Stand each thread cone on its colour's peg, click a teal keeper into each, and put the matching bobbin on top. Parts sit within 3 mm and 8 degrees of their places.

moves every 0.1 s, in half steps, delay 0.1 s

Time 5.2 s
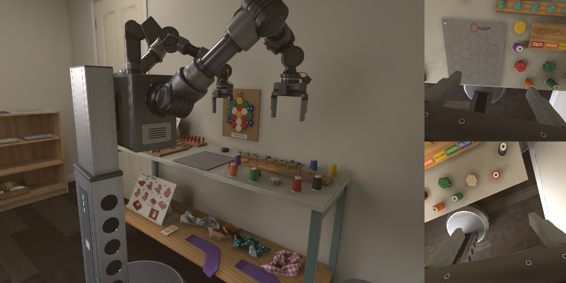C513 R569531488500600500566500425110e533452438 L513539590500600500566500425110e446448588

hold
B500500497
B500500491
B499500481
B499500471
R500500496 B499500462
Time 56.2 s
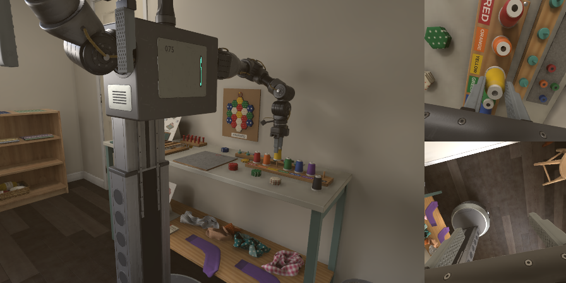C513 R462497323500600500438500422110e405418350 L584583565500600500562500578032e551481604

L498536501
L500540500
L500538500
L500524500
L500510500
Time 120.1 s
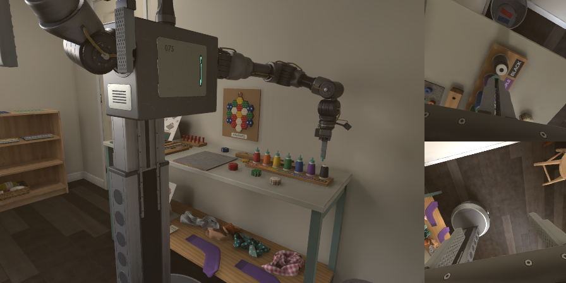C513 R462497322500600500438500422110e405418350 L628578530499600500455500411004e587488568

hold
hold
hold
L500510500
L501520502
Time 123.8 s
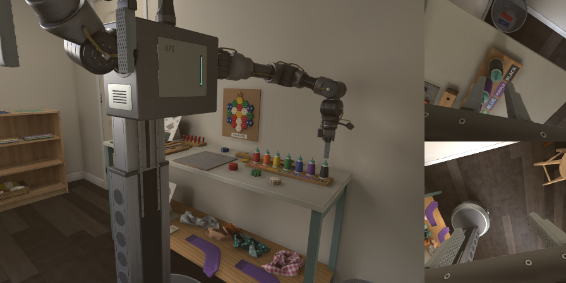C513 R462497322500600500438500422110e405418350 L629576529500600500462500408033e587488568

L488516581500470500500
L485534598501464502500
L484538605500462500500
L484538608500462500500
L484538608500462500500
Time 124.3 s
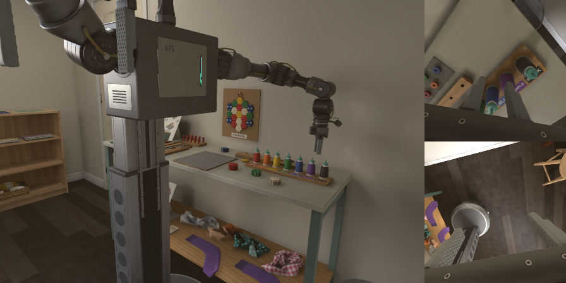C513 R462497323500600500438500422110e405418350 L626579548500600500487500401033e579487579

L484536605500462500500
L484538605500462500500
L483540606500462500500
L485542602500464500500
L489548578502468499500
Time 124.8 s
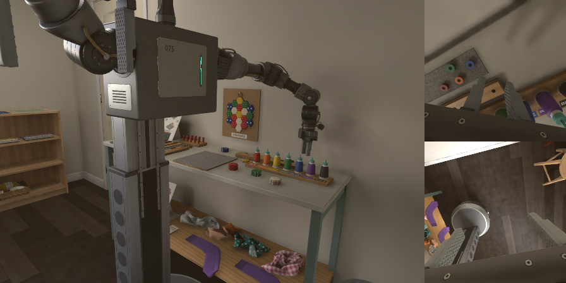C513 R462497323500600500438500422110e405418350 L622589574499600500520500402033e572486587

L492548549502476499500
L496534522499486498500
L499514507499494498500
hold
hold
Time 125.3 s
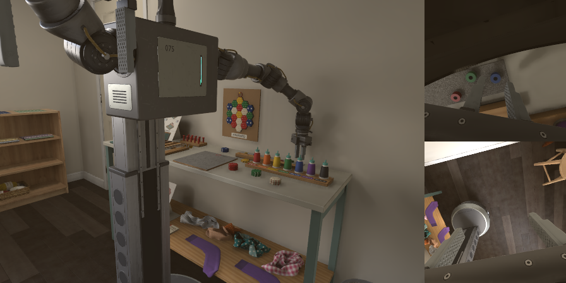C513 R462497323500600500438500422110e405418350 L620598586500600500537500407033e571489588

hold
L500514500
L500530500
L499538498
L500534500
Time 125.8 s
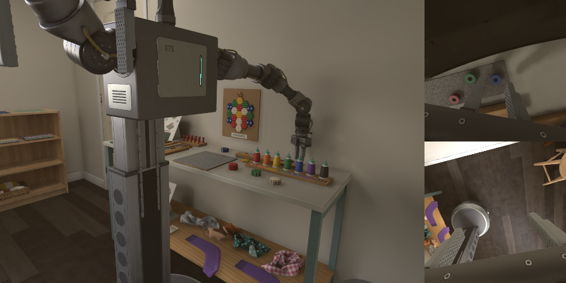C513 R462497323500600500438500422110e405418350 L620600586500600500537500407033e572490587

L500522500
hold
hold
L499498498500500500483
hold
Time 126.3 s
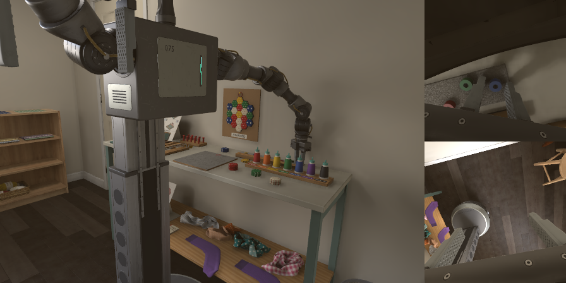C513 R462497323500600500438500422110e405418350 L620605586500600500537500407033e574493585

L500500500
hold
L500500500500500500495
L500500500
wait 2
L497474495500508500504
L494446485500518500500
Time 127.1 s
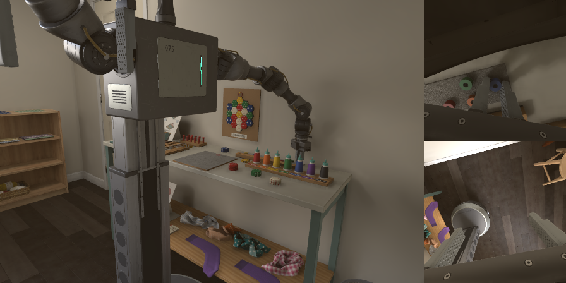C513 R462497323500600500438500422110e405418350 L620605586500600500537500407019e574493585

L488426463500528500500
L478428439501534502500
L473434422501536502500
L470442412500538500500
L469450410500538500500
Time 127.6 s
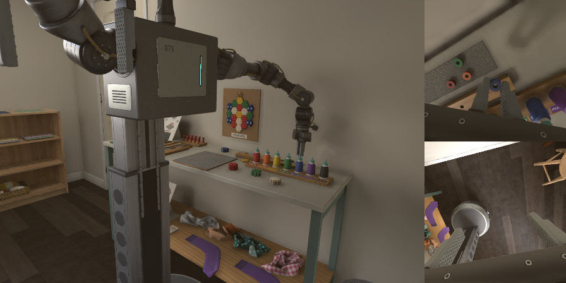C513 R462497323500600500438500422110e405418350 L616588573500600501512500401019e569485591

L468454408498536501500
L468458408499536503500
L468464413499534503500
L475478430501528502500
L482490448500520500500
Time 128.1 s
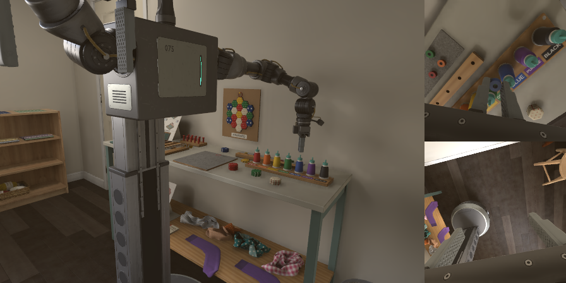C513 R462497323500600500438500422110e405418350 L608578552500600500482500402019e569483590

L492500472
hold
hold
hold
hold
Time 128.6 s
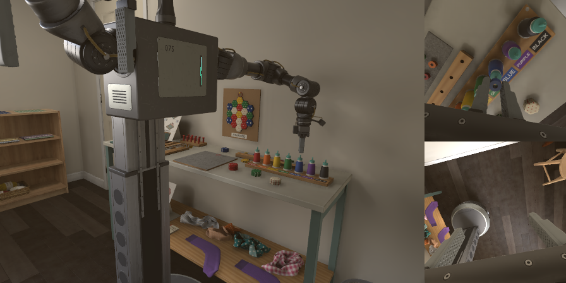C513 R462497323500600500438500422110e405418350 L607577547500600500475500403019e571484588

L497510499
L497522499
L497534499
L500536500
L500524500
hold
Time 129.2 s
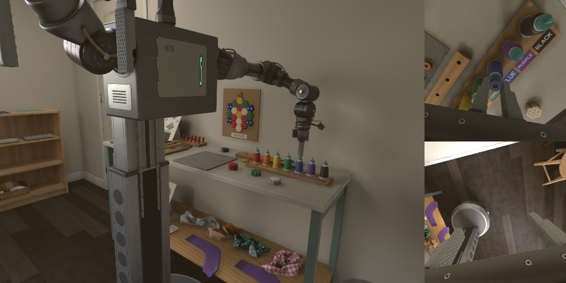C513 R462497323500600500438500422110e405418350 L606583546500600500475500403019e572486587

hold
hold
hold
L500500500500500500512
hold
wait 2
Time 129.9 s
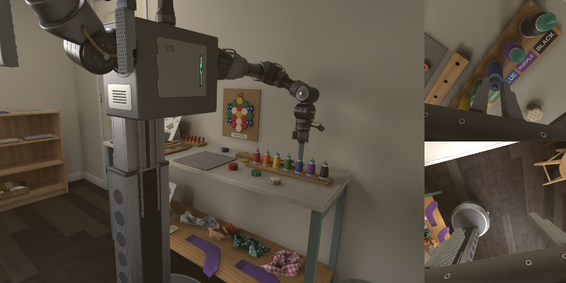C513 R462497323500600500438500422110e405418350 L606584546500600500476500403020e572486587

hold
hold
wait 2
L499472503500496500503
L499450507500492500500
L501456529500486500500
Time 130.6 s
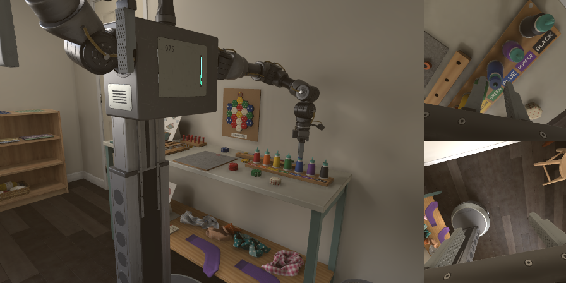C513 R462497323500600500438500422110e405418350 L606581546500600500477500403031e572486587

L502484551500482500500
L503516580501476502500
L504536599500470500500
L506546612500466500500
L505548614500466500500
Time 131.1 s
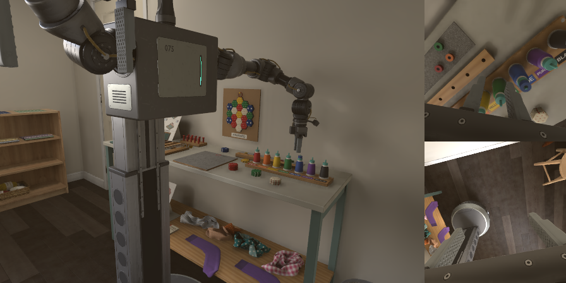C513 R462497323500600500438500422110e405418350 L607582563500600500496500400034e566482593

L506548612500466500500
L504548608499468498500
L504552581501472497500
L502556555502476499500
L501540524
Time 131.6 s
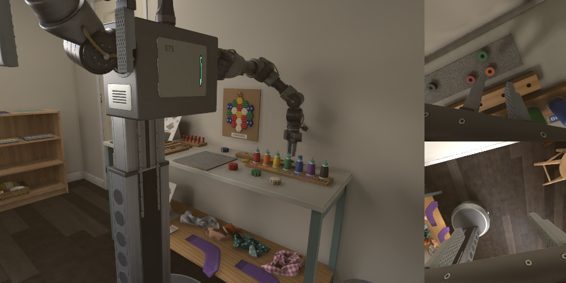C513 R462497323500600500438500422110e405418350 L608594587500600500523500403034e563481595

L500516509500494500500
L500500500
hold
hold
hold
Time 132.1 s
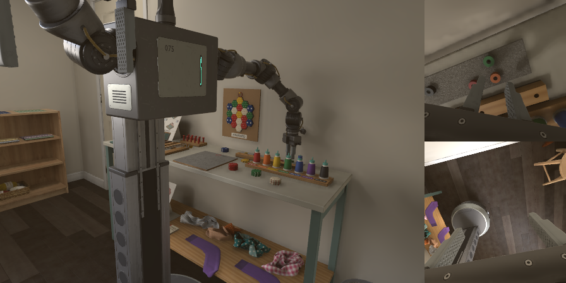C513 R462497323500600500438500422110e405418350 L608597590500600500527500404034e565483594

L500516500
L500530500
L500536500
L500532500
L500520500
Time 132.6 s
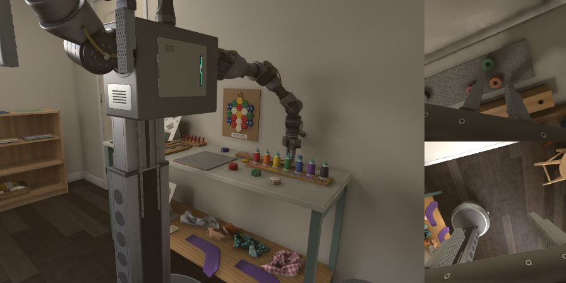C513 R462497323500600500438500422110e405418350 L608603590500600500527500404034e567486592

hold
hold
L498500501500500500482
hold
hold
hold
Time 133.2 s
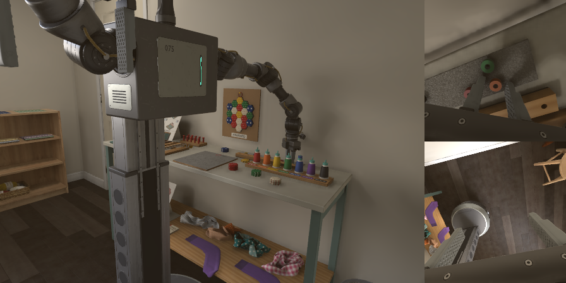C513 R462497323500600500438500422110e405418350 L608605590500600500527500404030e568487591

hold
hold
L500498500500500500495
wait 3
L494466497500508500504
L485434492500516500500
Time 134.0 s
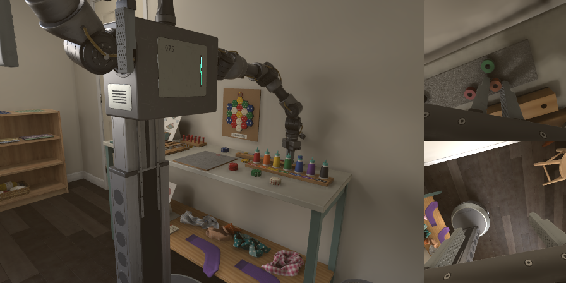C513 R462497323500600500438500422110e405418350 L608605590500600500527500404019e568487591

L461412482500524500500
L435410470500528500500
L413422462500530500500
L401436457500530500500
L395448453498530501500
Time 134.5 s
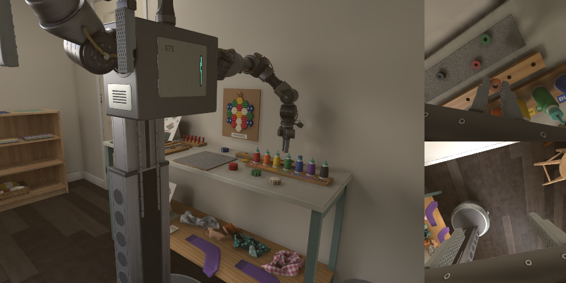C513 R462497323500600500438500422110e406418350 L597586585500600501508501400019e555474600

L396458452498528501500e443460525
L414474459499522503500
L435490470499518503500
L465500484
hold
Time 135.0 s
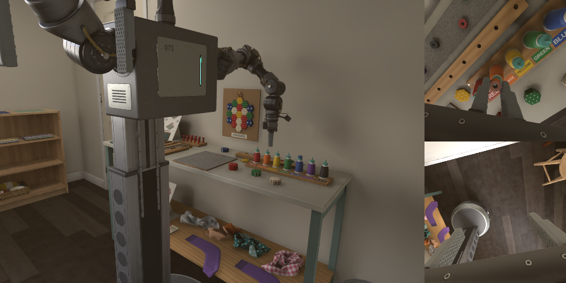C513 R461497323500600500438500422110e405418349 L575577574500600500487500401019e544465605

hold
L500500500
hold
L497506499
L498518501
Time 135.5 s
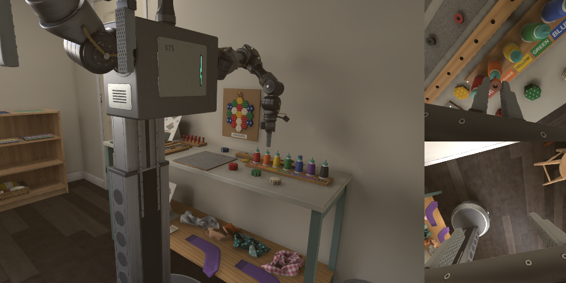C513 R462497323500600500438500422110e405418349 L573577574500600500486500401019e544464606

L500528500
L501534502
L500530500
L500516500
hold
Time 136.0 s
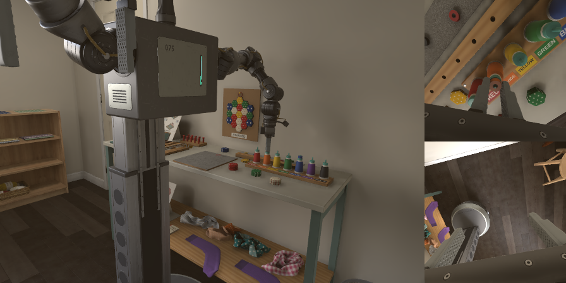C513 R462497323500600500438500422110e405418349 L573584574499600500486500401019e547467604

hold
L500502500500500500512
hold
hold
hold
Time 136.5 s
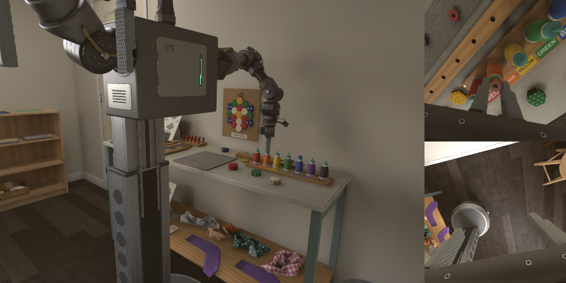C513 R462497323500600500438500422110e405418349 L573584574500600500486500401026e547467604

L500500500
hold
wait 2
L500478500500498500503
L504460503500494500500
L517460516500488500500
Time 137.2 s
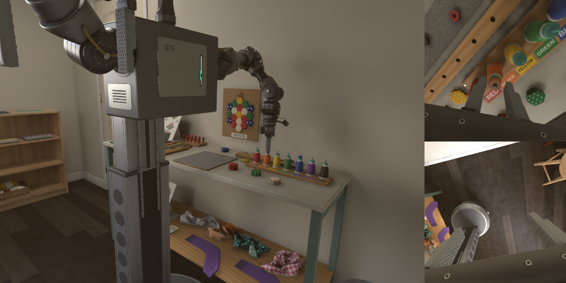C513 R462497323500600500438500422110e405418349 L573582574500600500486500401031e547467604

L534478532500482500500
L557500549500474500500
L572518562500468500500
L580532567500466500500
L577540566500466500500e537540485
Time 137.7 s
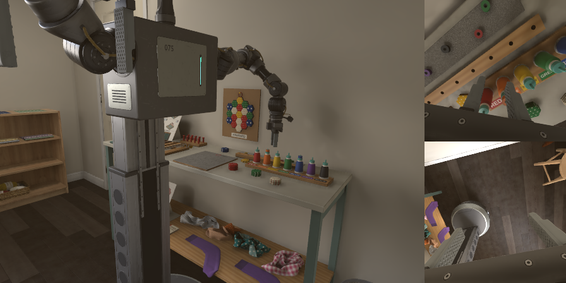C513 R462497323500600500438500422110e405418349 L585580584500600500506500400034e546466605

L567552560502466499500
L558564551501466497500
L541568535502470499500
L522562520502476499500
L508540507
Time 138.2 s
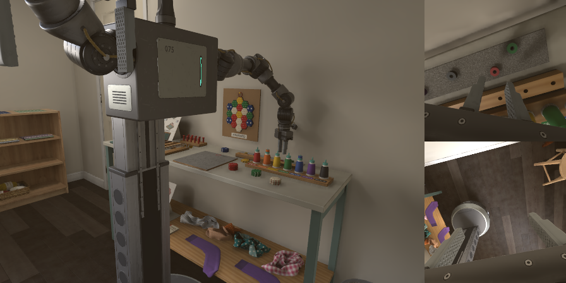C513 R462497323500600500438500422110e405418350 L599594596499600500533500406034e557477600

L501516502
hold
hold
hold
L500516500
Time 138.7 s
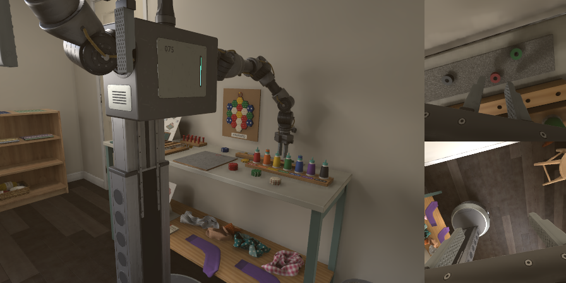C513 R462497323500600500438500422110e406418350 L599598597500600500537500407034e560479598

L498530501
L497536499
L500532500
L500520500
hold
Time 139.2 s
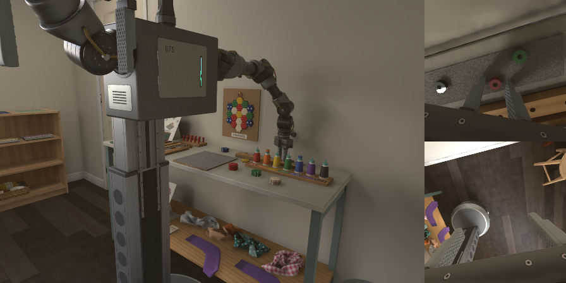C513 R462497323500600500438500422110e406418350 L599604597500600500536500407034e563483596

hold
L499500498500498500482
hold
hold
L500500500
hold
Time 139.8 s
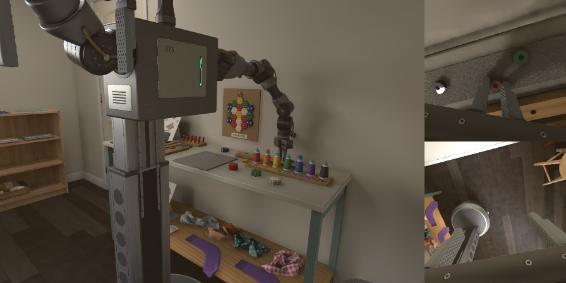C513 R462497323500600500438500422110e406418350 L599605597500600500537500407019e563483595

hold
L495474498500506500493
L487448496500510500500
L465428489500514500500
L442428478500516500500
L424432472500518500500
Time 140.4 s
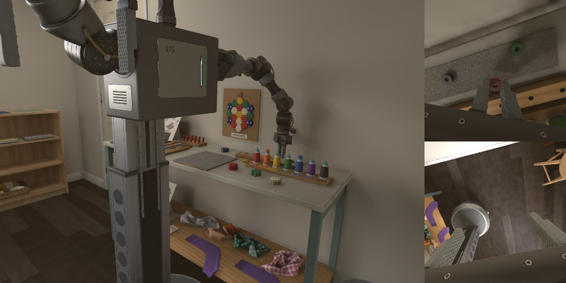C513 R462497323500600500438500422110e406418350 L597597596500600500532500405019e558478599

L416440469498518501500e432448533
L414448468498518501500
L411454467498518501500
L411458467498518501500
L416464469498518501500
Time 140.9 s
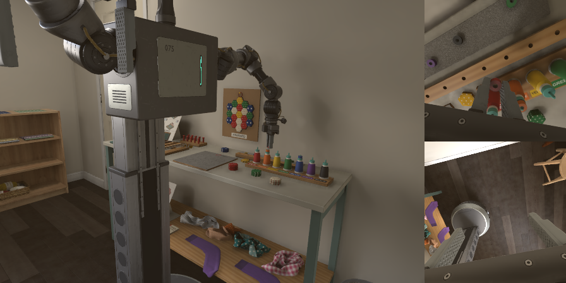C513 R462497323500600500438500422110e405418350 L577582588500600500517500401019e542464606

L433478476500514500500
L452492482501510502500
L475500491
hold
hold
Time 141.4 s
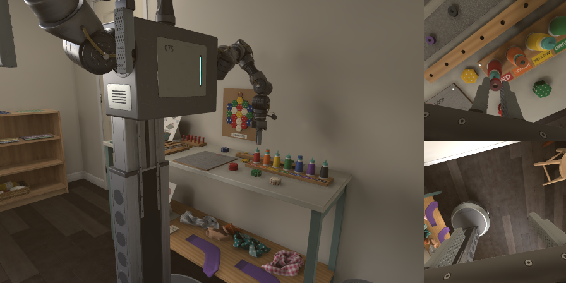C513 R462497322500600500438500422110e405418350 L562577583500600500506500400019e535458608

hold
hold
L498510501
L496522502
L499534503
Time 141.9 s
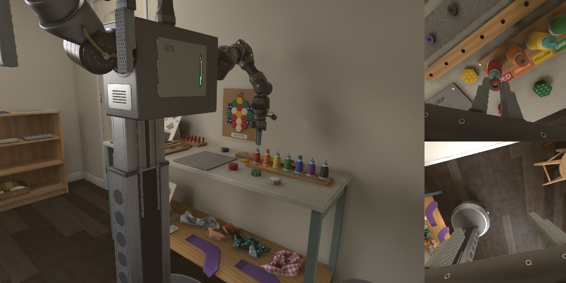C513 R462497323500600500438500422110e405418350 L562578583500600500507500400019e535458608

L501536502
L500524500
hold
L500500500499500498504
L500500500
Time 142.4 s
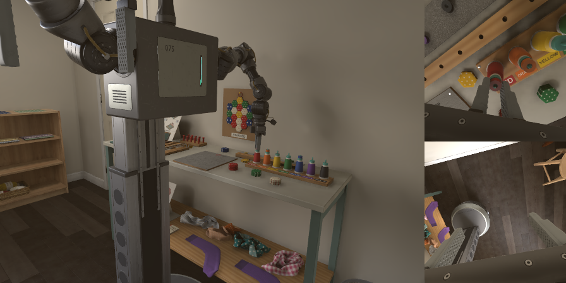C513 R462497323500600500438500422110e405418350 L561584583500600500507500400019e538462607

hold
hold
hold
hold
L500500500500500500512
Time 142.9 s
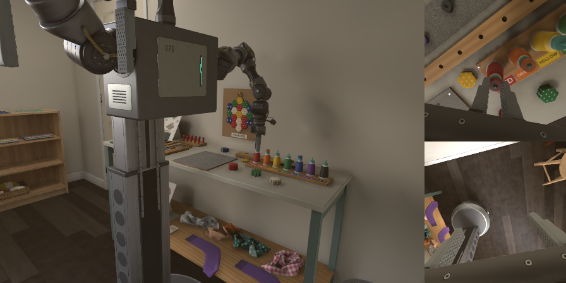C513 R462497323500600500438500422110e405418350 L561584583500600500507500400019e538462607

hold
hold
hold
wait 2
L500476500500496500503
L503456505500492500500e471476504
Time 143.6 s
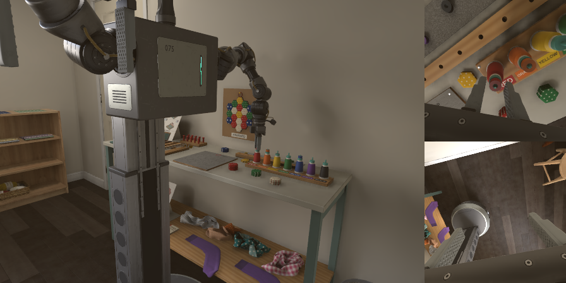C513 R462497323500600500438500422110e405418350 L561584583500600500507500400031e538462607

L515460521501486497500e469478505
L529482539501482497500e482492505
L545512560500476496500
L556534574502470495500
L563546582502466495500
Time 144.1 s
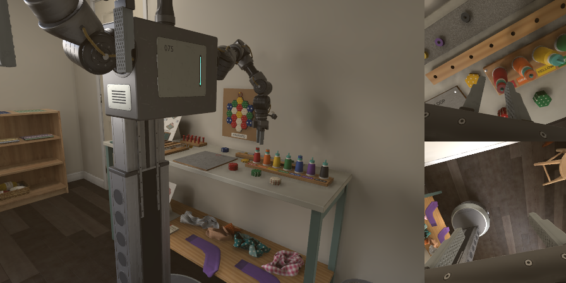C513 R461497322500600500438500422110e405418350 L566578590502600500519500402034e533459608

L564546584502466495500
L559550580503466494500
L556552573503466494500
L546554558503470494500
L533550542503478496500
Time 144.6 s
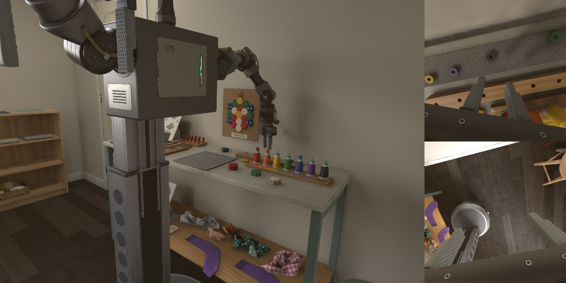C513 R462497323500600500438500422110e405418350 L581590609506600503546500411034e542469607

L515534521502488499500
L506514508502494499500
hold
hold
hold
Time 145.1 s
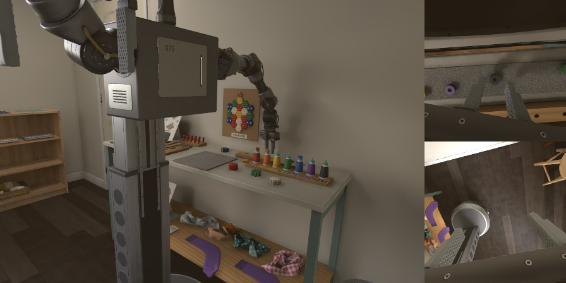C513 R462497323500600500438500422110e405418350 L586598615507600505556500417034e548475605

L498514501
L498530501
L500536500
L502532499
L500520500
